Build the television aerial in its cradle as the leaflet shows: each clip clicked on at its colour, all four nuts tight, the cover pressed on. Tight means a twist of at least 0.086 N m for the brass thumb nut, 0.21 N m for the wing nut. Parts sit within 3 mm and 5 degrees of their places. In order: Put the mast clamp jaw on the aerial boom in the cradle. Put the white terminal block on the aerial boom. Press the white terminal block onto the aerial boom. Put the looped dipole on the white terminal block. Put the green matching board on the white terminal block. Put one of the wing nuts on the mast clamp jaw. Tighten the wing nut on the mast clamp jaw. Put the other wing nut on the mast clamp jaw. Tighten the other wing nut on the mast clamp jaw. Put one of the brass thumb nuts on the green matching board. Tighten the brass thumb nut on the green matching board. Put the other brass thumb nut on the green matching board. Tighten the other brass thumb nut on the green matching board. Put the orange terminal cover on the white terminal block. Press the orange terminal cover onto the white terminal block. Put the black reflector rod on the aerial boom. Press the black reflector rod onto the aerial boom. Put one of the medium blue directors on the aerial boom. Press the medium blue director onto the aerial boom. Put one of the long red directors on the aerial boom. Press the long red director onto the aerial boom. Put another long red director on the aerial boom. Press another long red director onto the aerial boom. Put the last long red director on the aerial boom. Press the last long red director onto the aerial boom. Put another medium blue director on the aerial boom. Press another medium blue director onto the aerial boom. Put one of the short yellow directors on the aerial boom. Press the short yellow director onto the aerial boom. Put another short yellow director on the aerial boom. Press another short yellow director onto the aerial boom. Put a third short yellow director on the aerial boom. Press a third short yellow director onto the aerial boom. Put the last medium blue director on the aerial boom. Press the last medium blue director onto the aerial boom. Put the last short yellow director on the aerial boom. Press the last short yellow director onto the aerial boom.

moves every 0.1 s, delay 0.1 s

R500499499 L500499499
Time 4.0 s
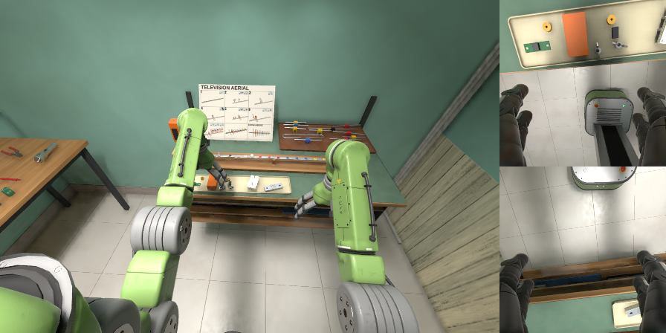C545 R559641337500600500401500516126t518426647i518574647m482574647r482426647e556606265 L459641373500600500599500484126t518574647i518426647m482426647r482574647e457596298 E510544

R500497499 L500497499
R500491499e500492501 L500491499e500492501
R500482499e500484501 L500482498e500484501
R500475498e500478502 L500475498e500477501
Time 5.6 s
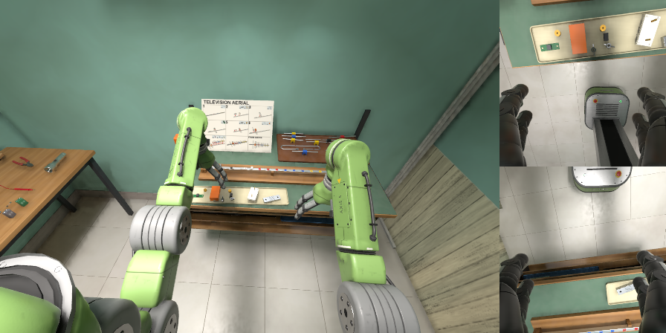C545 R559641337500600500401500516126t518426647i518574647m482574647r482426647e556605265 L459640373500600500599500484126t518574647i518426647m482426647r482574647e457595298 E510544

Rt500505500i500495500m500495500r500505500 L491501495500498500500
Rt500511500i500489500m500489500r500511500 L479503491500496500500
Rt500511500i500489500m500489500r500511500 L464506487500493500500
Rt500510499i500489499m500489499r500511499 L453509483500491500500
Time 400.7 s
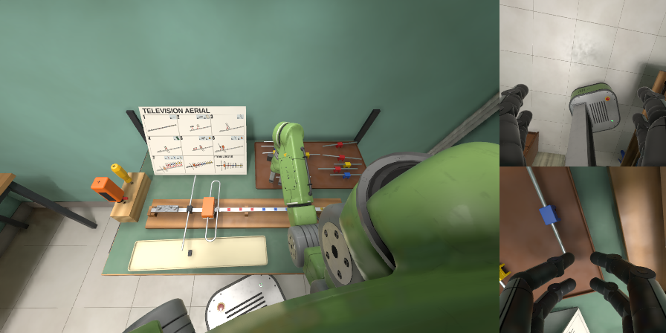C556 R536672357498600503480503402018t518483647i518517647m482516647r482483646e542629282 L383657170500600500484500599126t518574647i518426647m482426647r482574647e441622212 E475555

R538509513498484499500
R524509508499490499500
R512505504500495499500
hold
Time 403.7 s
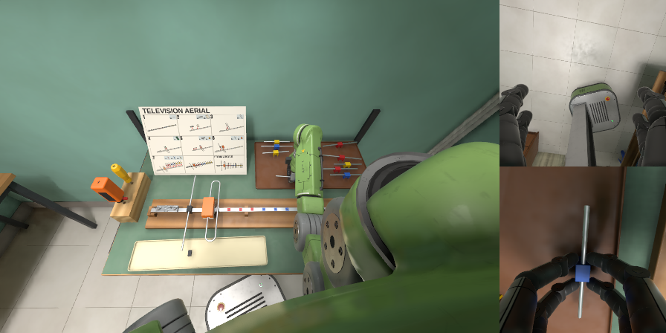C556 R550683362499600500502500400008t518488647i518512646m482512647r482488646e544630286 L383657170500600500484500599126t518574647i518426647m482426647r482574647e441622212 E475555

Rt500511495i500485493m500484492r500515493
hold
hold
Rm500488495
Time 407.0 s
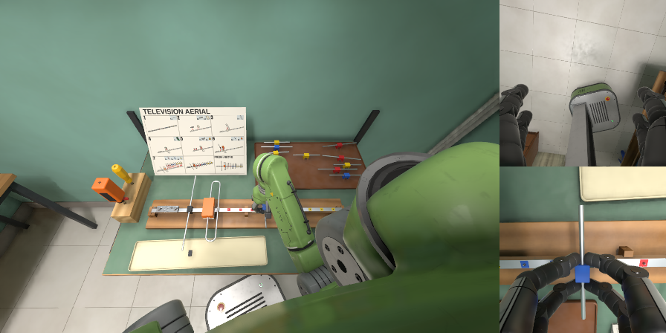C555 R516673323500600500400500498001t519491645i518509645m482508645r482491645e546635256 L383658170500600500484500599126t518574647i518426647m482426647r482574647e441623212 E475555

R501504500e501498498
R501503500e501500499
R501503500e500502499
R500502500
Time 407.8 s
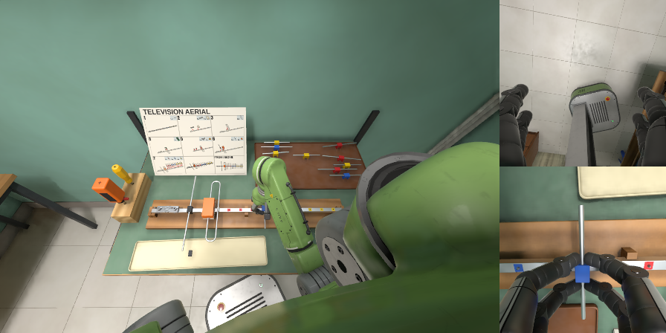C556 R516676323500600500400500498001t519491645i518509645m482508645r482491645e546636256 L383658170500600500484500599126t518574647i518426647m482426647r482574647e441624212 E475555

hold
hold
Rt500506497i500491496m500491496r500509496
Rt500502499i500497499m500497499r500503499
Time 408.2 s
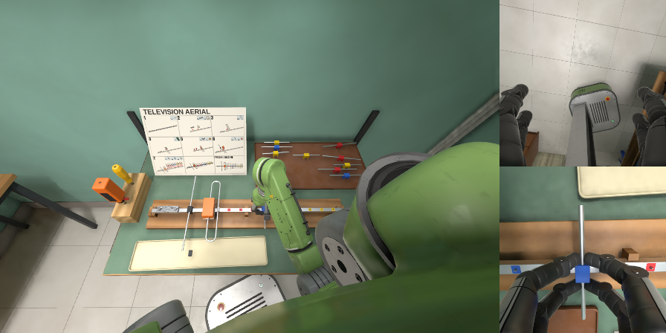C555 R516677323500600500400500498001t519491645i518509645m482508645r482491645e546636256 L383658170500600500484500599126t518574647i518426647m482426647r482574647e441624212 E475555

Rt500499500i500501500m500501500r500499500
Rt500499500i500501500m500501500r500499500
Rt500498500i500502500m500502500r500498500
Rt500497500i500503500m500503500r500497500
Rt500493500i500507500m500507500r500493500
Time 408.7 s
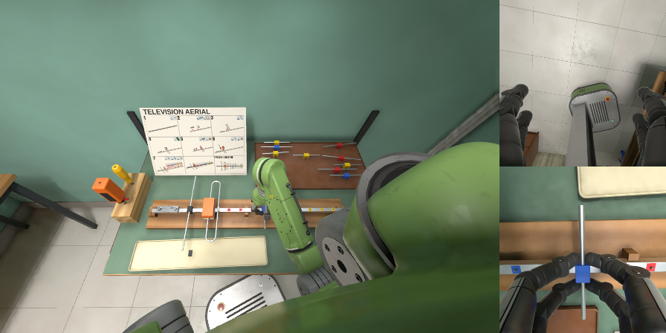C555 R516677323500600500400500498005t519490645i518510645m482510645r482490645e546636256 L383658170500600500484500599126t518574647i518426647m482426647r482574647e441624212 E475555

Rt500491501i500509501m500510501r500490501
Ri500510502m500511502r500492502
Ri500506502m500507502r500496502
Rt500499501i500502501m500502501
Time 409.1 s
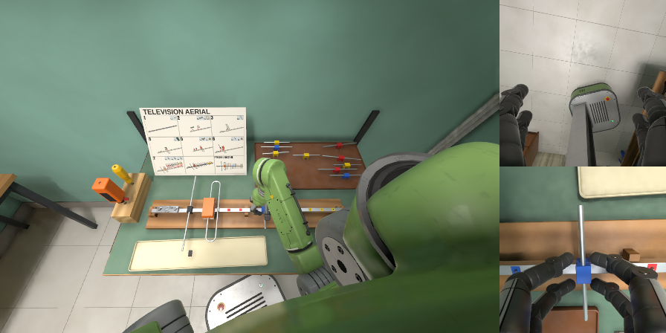C556 R516677323500600500400500498021t519481646i518518646m482518646r482481645e546636255 L383658170500600500484500599126t518574647i518426647m482426647r482574647e441624212 E475555

R500496500i500499500m500499500
R501492500
R501491500
R501492500m500499500
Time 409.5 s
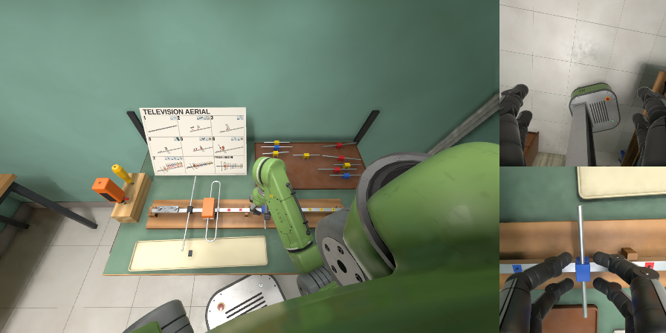C556 R516675323500600500400500498024t519480647i518520646m482520647r482480647e546635256 L383658170500600500484500599126t518574647i518426647m482426647r482574647e441624212 E475555

hold
hold
R500499500
hold
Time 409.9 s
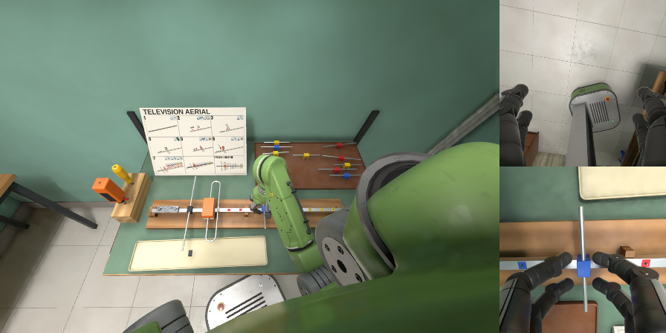C555 R516674323500600500400500498023t519480647i518520646m482520647r482480647e546635256 L383658170500600500484500599126t518574647i518426647m482426647r482574647e441624212 E475555

hold
Rt500503500i500498500m500497500r500503500
R501499501502500500500t500505500i500495500m500495500r500505500
R501499502505500500500t500505500m500495500r500506500
R500498503506500500500t500505500i500495500m500495500r500506500
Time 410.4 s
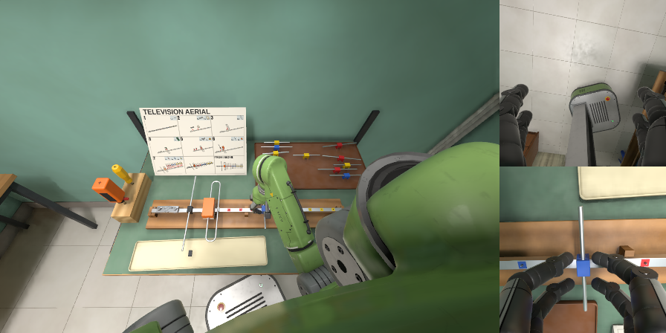C556 R516673323500600502400500498017t519484647i518517646m482517647r482483647e547635255 L383658170500600500484500599126t518574647i518426647m482426647r482574647e441624212 E475555

R500498503506500500500t500505500i500495500m500495500r500506500
R501498503505500500500t500505500i500495500m500495500r500506500
R501498502505500500500t500505500i500495500m500495500r500506500
R501498502506500500500t499505500i500495500m500495500r500506500
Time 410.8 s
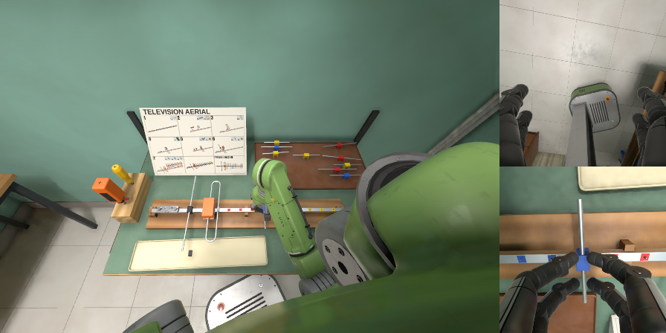C555 R516673324500599510400501498006t519490647i518511647m482511647r482490647e548637253 L383658170500600500484500599126t518574647i518426647m482426647r482574647e441624212 E475555

R500498503506500501500t499505500i500495500m500494500r500505500
R500498503505500501500i500495500
R501498503505500500500t500503499i500496499m500495498r500505498
R501498502506500500500t500509495i500487494m500487493r500514493
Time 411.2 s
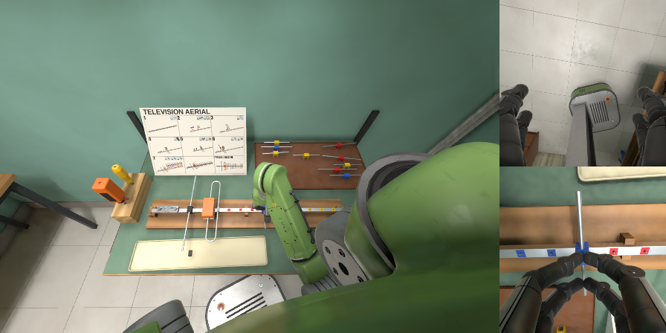C555 R516672326500598518400500498000t518494647i518508647m482507648r482493648e549638251 L383658170500600500484500599126t518574647i518426647m482426647r482574647e441624212 E475555

R501499502505501500500t500505498i500494497m500494497r500507497
R501501502503501500500m500494497r500507497
R501504501m500494498
R500506500
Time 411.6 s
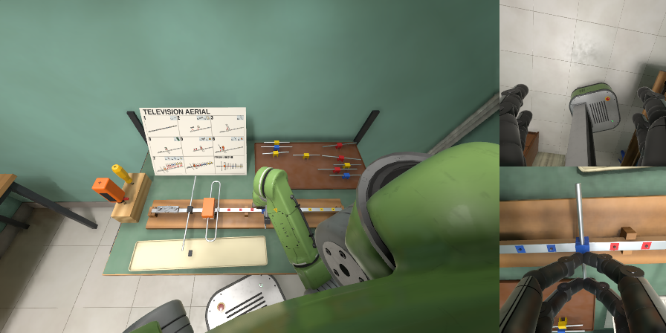C555 R516672327500597524400500499000t518495647i518507647m482506647r482494647e551639249 L383658170500600500484500599126t518574647i518426647m482426647r482574647e441624212 E475555

R500506500t500507497i500490496m500490496r500511495
R501509500t500513493i500482491m500481490r500519490
R501511500t500518490i500475486m500474485r500526485
R501512500
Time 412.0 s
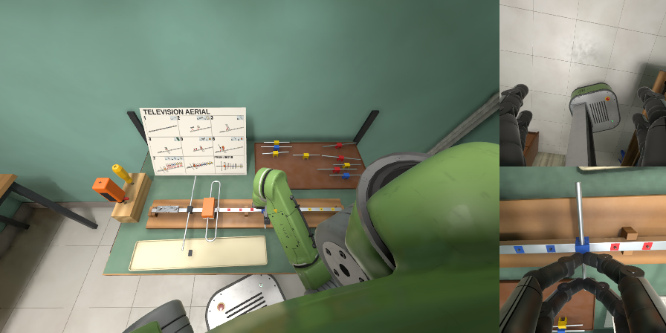C555 R516673327500597524400500499000t518496646i518507646m482506647r482495647e551639250 L383658170500600500484500599126t518574647i518426647m482426647r482574647e441624213 E475555

R501513500m500475486
R501501501
hold
R501501502
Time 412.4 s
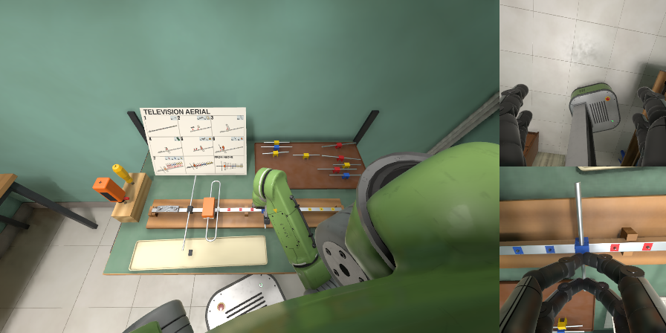C555 R516672327500597523400500499000t518496646i518506646m482505646r482495647e550639250 L383658170500600500484500599126t518574647i518426647m482426647r482574647e441624212 E475555

hold
hold
hold
R496496506500499500500t500515492i500478488m500477487r500523486
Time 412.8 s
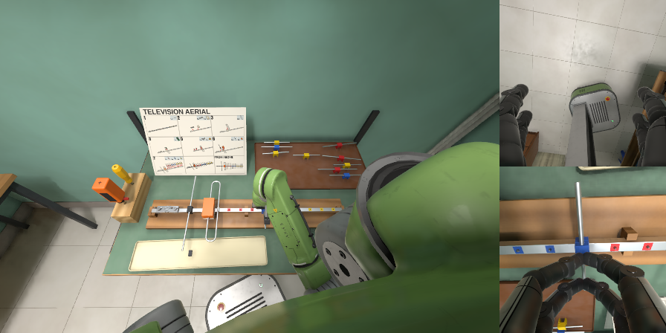C555 R516672327500597524400500499000t518496646i518506646m482505646r482495647e551639249 L383658170500600500484500599126t518574647i518426647m482426647r482574647e441624212 E475555

R490491513500497500500t500506496i500488494m500488493r500513493
R481492526500496499500t500494499i500502499m500502498r500497498
R475496538499494498500t501489501i500509501m500510500r500489500
R480500548497489498500
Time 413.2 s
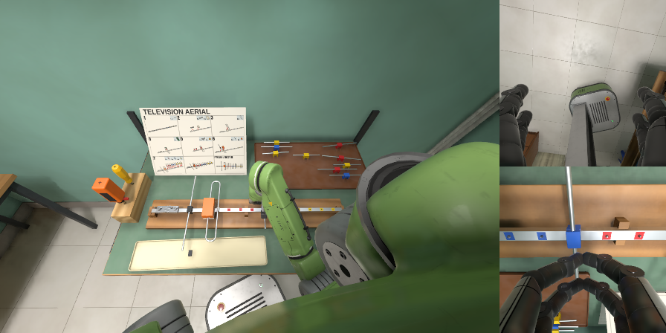C555 R510670335500597524400502495000t518492645i518507645m482507645r482494646e544639262 L383658170500600500484500599126t518574647i518426647m482426647r482574647e441624212 E475555

R493502551497485497500
R516502548497482497500
R537501540496480497500
R551501532496479497500i500501500
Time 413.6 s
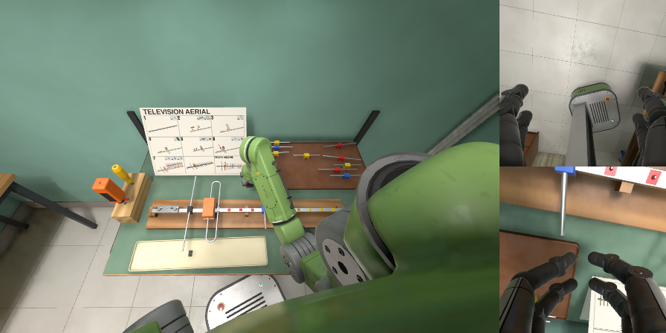C556 R511671354500598518404505472014t519485647i518515647m482515646r482485647e538637278 L383658170500600500484500599126t518574647i518426647m482426647r482574647e442624211 E475555

R557501525497480497500
R559501521497481497500
R558500520497482497500
R558500519496482498500
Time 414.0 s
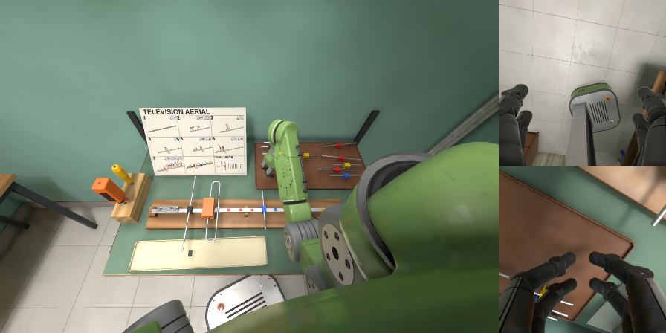C556 R533671365499599512416506446015t519485647i518515647m482515646r482484647e541633287 L383658170500600500484500599126t518574647i518426647m482426647r482574647e441624212 E475555

R558501519496482498500
R558501519497481498500
R558500518497481498500
R559500518497482498500
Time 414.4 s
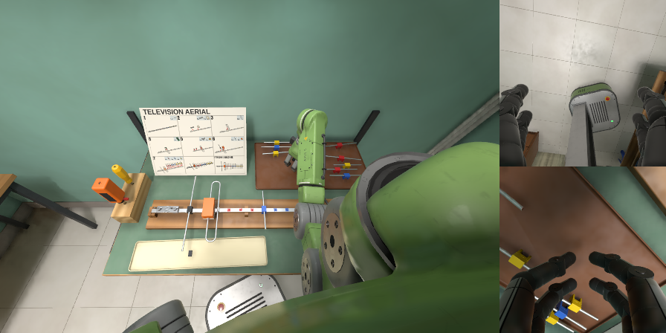C556 R556672374498600506434503425015t519485647i518515647m482515646r482484647e548627298 L383658170500600500484500599126t518574647i518426647m482426647r482574647e441624211 E475555

R558500518497482499500
R558501518497482499500
R558500518497482499500
R558500519497481499500
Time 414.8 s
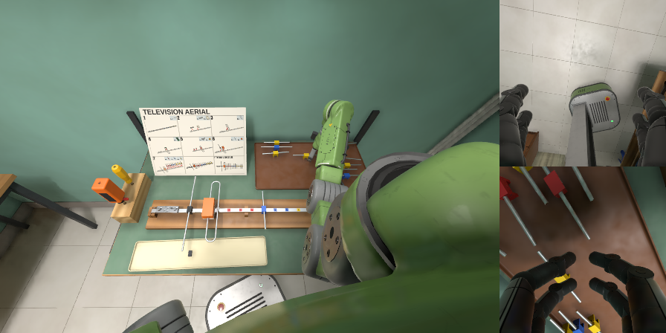C556 R580672382498600499456499410015t519485647i518516647m482515646r482484647e559619312 L383658170500600500484500599126t518574647i518426647m482426647r482574647e441624211 E475555

R558501518497481500500
R555503517498483500500
R549506515499485500500
R534510510499489500500
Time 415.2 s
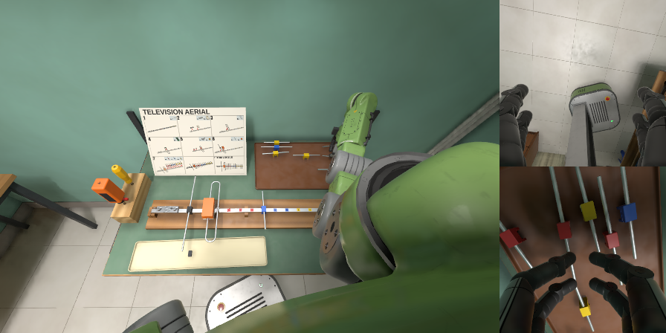C556 R603674390498600493480493402015t519485647i518516647m482516646r482484647e573604326 L383658170500600500484500599126t518574647i518426647m482426647r482574647e441624211 E475555

R518512505500494499500
R507509501
hold
hold
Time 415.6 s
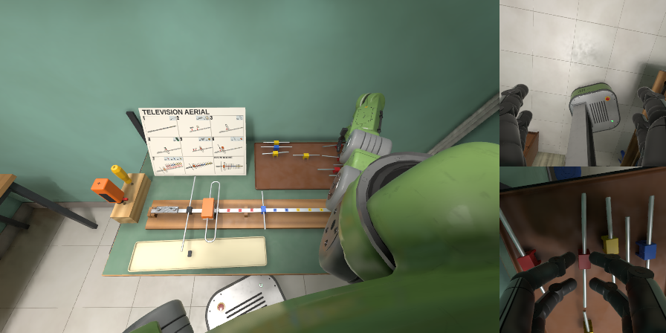C556 R610678392498600492488492401015t519485647i518516647m482516646r482484647e576600329 L383658170500600500484500599126t518574647i518426647m482426647r482574647e440624211 E475555

hold
hold
hold
hold
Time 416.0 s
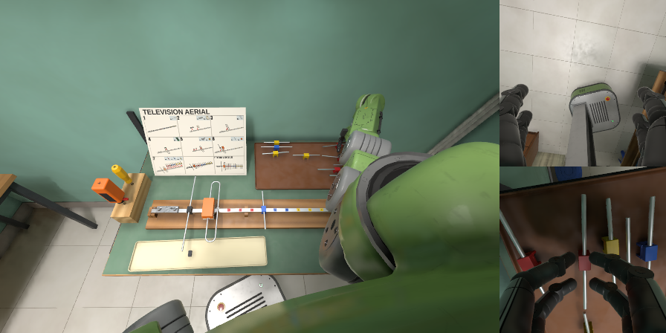C556 R610678392499600493488493401015t519485647i518516647m482516646r482484647e576600329 L383658170500600500484500599126t518574647i518426647m482426647r482574647e441624211 E475555

R499498499
hold
hold
hold
R500505496
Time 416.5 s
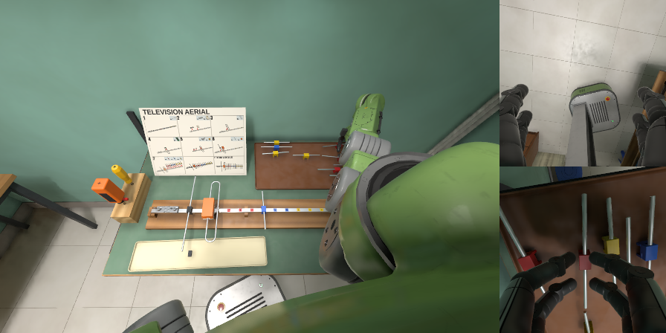C556 R610678392499600493488493401015t519485647i518516647m482516646r482484647e576601329 L383658170500600500484500599126t518574647i518426647m482426647r482574647e441624211 E475555

R500511494
R500515495
R500513497
R500508498
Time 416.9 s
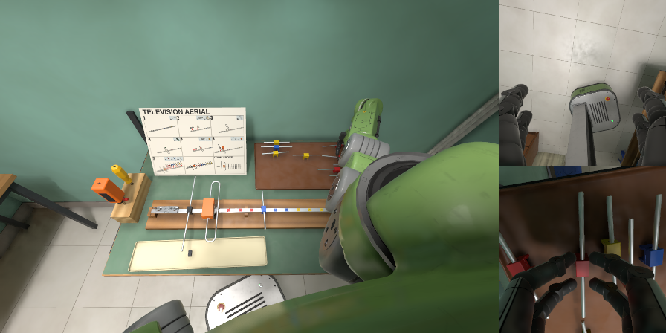C556 R610683391499600493488492401015t519485647i518516647m482516646r482484647e576602329 L383658170500600500484500599126t518574647i518426647m482426647r482574647e441624211 E475555

hold
hold
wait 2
Rt500503500i500497500m500498500r500503500
Rt500506500i500495500m500495500r500505500
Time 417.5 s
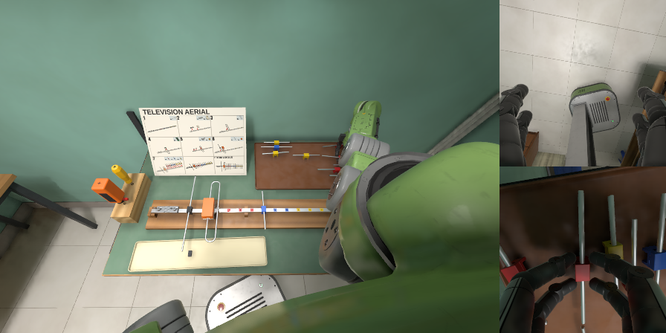C556 R610684391499600493488493401014t519485647i518515647m482515646r482485647e576602329 L383658170500600500484500599126t518574647i518426647m482426647r482574647e441624211 E475555

Ri500495500r500505500
Rt500501500i500498500m500498500r500502500
Rt500504498i500494497m500494497r500506497
Rt499508496i500488495m500489495r500511495
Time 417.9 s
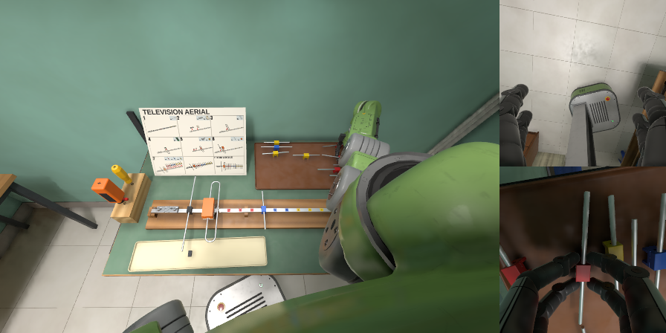C556 R610684391499600493488493401006t519489647i518511647m482512646r482488647e576602329 L383658170500600500484500599126t518574647i518426647m482426647r482574647e441624211 E475555

Rt499509496i500487494m500487494r500513494
Rt500508496i500487494m500489495r500512495
Rt500509496i500487494m500489495r500512495
hold
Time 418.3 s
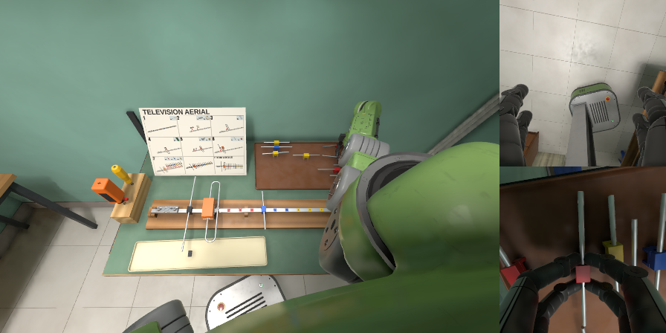C556 R610684391499600493488493401001t519492646i518509645m482509645r482492645e576602329 L383658170500600500484500599126t518574647i518426647m482426647r482574647e441624211 E475555

hold
R498488498
R493477497501502500500
R477471493501508500500
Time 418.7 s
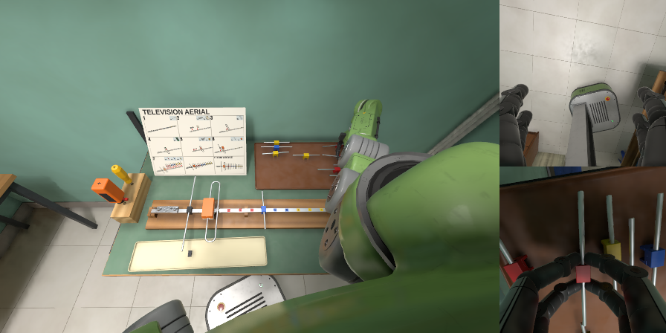C556 R609680391499600494487494401001t519492646i518509645m482509645r482492645e575604327 L383658170500600500484500599126t518574647i518426647m482426647r482574647e441624211 E475555

R460473487500513500500
R446481484500517500500
R440490483500519500500
R437495482499520500500
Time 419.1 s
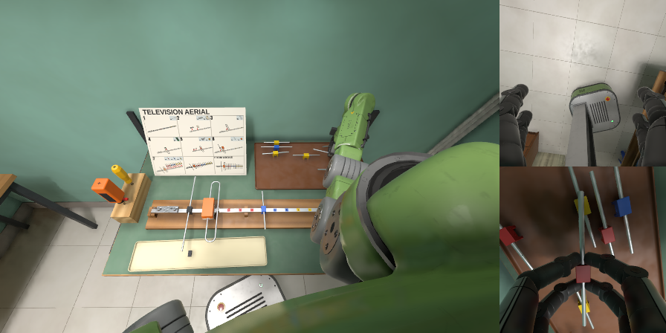C556 R592672386498600495469495405001t519492646i518509645m482509645r482492645e566612319 L383658170500600500484500599126t518574647i518426647m482426647r482574647e441624211 E475555

R437497482499520501500
R439498480499520501500
R440498478499520501500
R440497476499520501500
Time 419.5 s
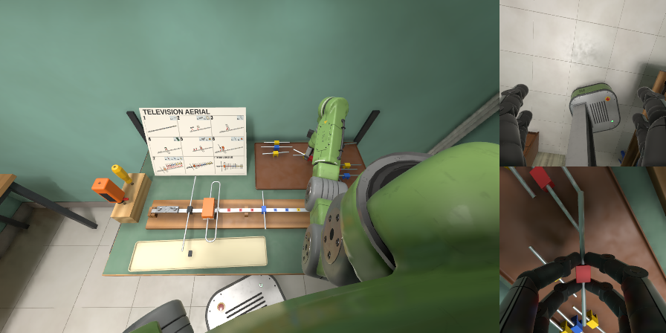C556 R567671378498600496443496418001t519492646i518509645m482509645r482492645e553621308 L383658170500600500484500599126t518574647i518426647m482426647r482574647e441624211 E475555

R441497473499519501500
R442497470500518501500
R444498469500518501500e483508471
R445498467499518502500
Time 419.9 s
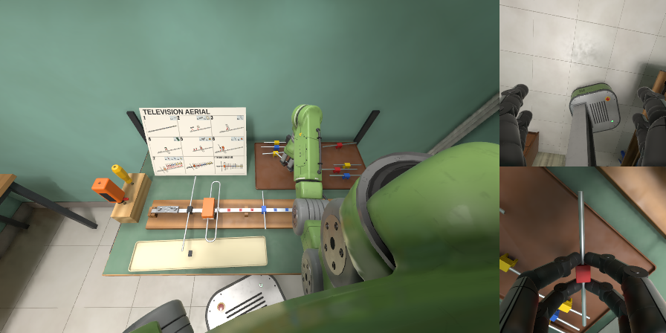C556 R539669365497600498421496439001t519492646i518509645m482509645r482492645e542628292 L383658170500600500484500599126t518574647i518426647m482426647r482574647e441624212 E475555

R447498464499518502500
R448499462499517502500
R449498461499516501500
R449498460499516501500
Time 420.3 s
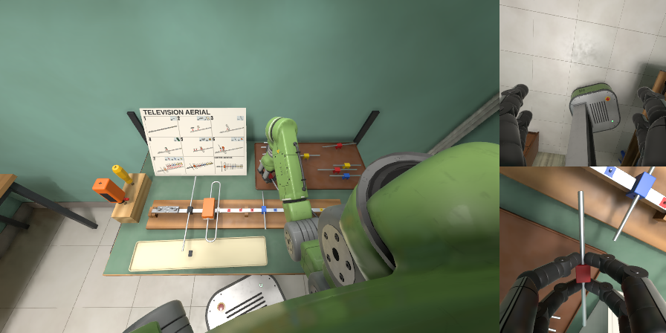C556 R517669350495600499408496460001t519492646i518509645m482509645r482492645e538632280 L383659170500600500484500599126t518574647i518426647m482426647r482574647e441624212 E475555

R450498459499516502500
R450499459499516502500
R450499460498516502500
R452501462498515502500
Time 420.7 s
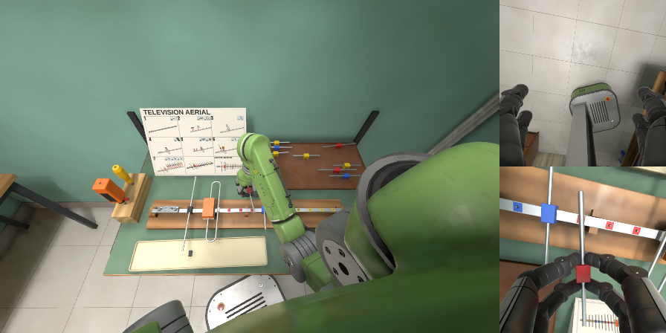C556 R496668333494600500402494483001t519492646i518509645m482509645r482492645e537635273 L383659170500600500484500599126t518574647i518426647m482426647r482574647e441624212 E475555

R457504465499514501500
R469510474499510501500
R483513485499506501500
R493510494
